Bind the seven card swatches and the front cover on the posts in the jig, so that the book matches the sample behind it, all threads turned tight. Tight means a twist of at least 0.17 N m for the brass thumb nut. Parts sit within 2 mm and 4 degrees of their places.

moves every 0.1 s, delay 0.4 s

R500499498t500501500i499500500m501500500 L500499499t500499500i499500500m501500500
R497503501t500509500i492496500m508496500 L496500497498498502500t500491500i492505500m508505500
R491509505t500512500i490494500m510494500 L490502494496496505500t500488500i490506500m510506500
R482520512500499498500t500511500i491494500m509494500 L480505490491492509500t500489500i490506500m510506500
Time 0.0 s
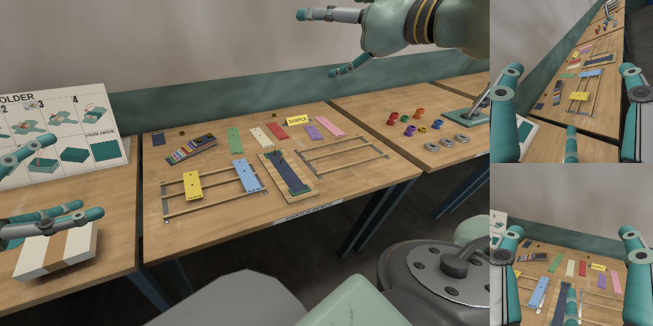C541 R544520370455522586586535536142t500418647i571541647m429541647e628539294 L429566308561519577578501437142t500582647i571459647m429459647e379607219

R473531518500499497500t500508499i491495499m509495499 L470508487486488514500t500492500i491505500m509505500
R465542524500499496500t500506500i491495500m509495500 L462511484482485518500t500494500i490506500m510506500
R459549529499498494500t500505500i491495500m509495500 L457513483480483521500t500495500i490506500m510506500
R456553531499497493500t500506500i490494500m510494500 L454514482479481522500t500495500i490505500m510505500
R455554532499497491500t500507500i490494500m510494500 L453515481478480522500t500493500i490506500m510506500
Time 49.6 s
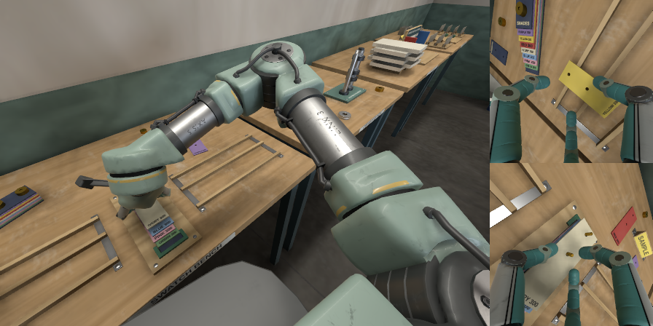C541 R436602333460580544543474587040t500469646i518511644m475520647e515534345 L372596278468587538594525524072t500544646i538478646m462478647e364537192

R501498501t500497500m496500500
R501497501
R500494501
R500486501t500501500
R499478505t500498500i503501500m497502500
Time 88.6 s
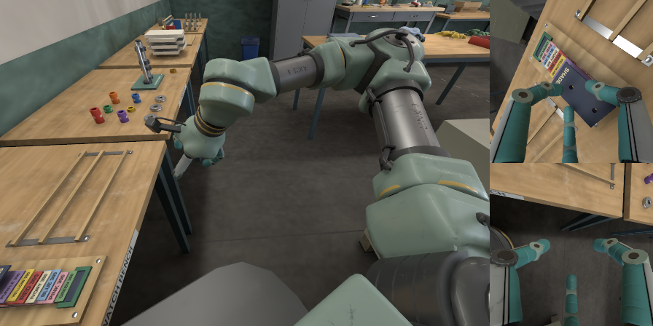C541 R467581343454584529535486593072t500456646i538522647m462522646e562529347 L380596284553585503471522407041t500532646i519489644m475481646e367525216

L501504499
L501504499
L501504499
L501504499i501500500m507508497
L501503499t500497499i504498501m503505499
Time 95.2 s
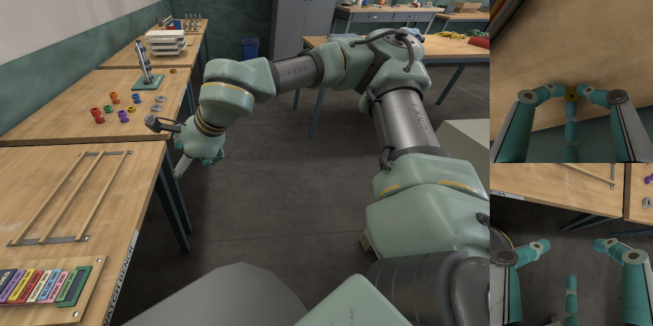C541 R467581344454584530535486593072t500456646i538522647m462522646e562529347 L301613196500600500528500404019t500518646i515491645m484490646e367540174

L502485500
L504478502500501500500
L508472508e503490498
L519472522500503500500
L530477537500505500500
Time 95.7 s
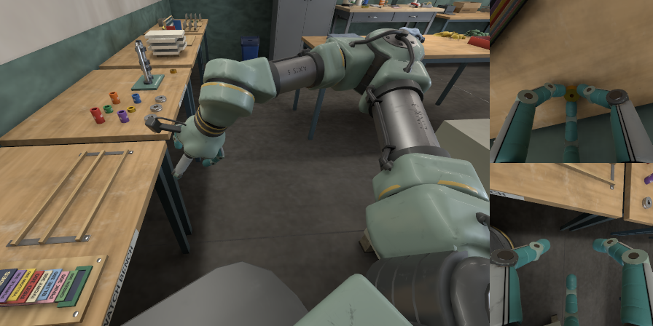C541 R467581344454584530535486593072t500456646i538522647m462522646e562529347 L302611196500600500528500404020t500518646i515491645m484491646e368539173

L539483548500506500500t500496498i498503499m504503498
L544486554500507500500
L546487557500507500500
L546488557501507500500
L546488558501507499500t500495498i496504498m505504497e498486517
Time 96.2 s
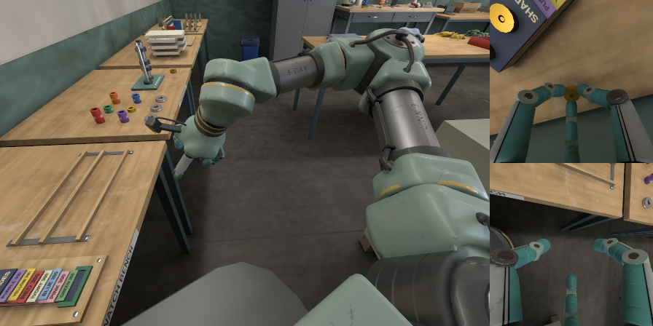C541 R467581344454584530535486593072t500456646i538522647m462522646e562529347 L309602206500600500524500403020t500518646i515491645m484491646e370535171

L546489557501507499500t500494498i495504497m506505497
L546489558500507500500i494504497
L546489558500507500500t500493497m506505497
L546489558501507500500
L546489558501507499500i495504497
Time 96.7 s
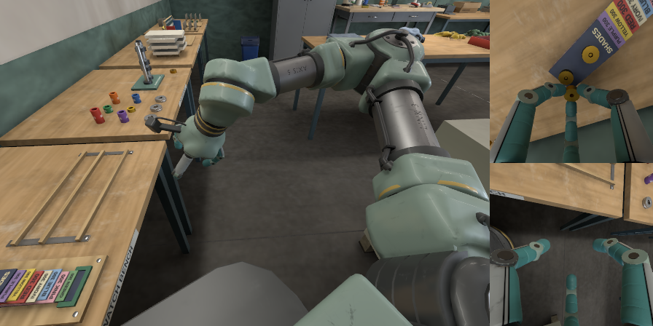C541 R467581343454584530535486593072t500456646i538522647m462522646e562529347 L326598229500600500514500401020t500518646i515492645m484491646e370529174

L546489557501507499500
L546490557501507499500e500482547
L546492558501507500500e501485550
L545494558501507500500e503487553
L544498556500506500500e505489554
